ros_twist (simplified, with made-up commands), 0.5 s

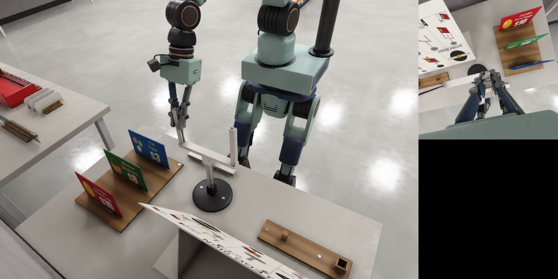R 495 -92 1032, 31 0 -95, 1 -100 1, 14. Base. Camera 931 354 1513, -58 -46 -68, -55 83 -8

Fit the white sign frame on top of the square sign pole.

twist: {linear: {x: 0.000, y: -0.001, z: -0.022}, angular: {x: 0.00, y: 0.00, z: 0.00}}
gripper: {position: 0.000}
cmd_vel: {linear: {x: 0.000, y: 0.000}, angular: {z: 0.000}}
